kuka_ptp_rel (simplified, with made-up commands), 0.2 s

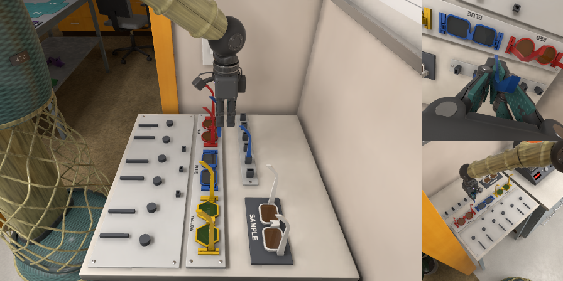R joints 124 1 35 85 -39 -51 28, 807 66 133, 1 1 -100, -33 95 0, 4. Torso joints 736. Base. Camera 990 -555 592, -26 72 -64, 94 34 0

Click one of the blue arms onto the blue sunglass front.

PTP_REL {A1 -0.43, A2 -0.06, A3 -0.49, A4 0.32, A5 -0.19, A6 0.92, A7 0.06}
GRIP(0.0)
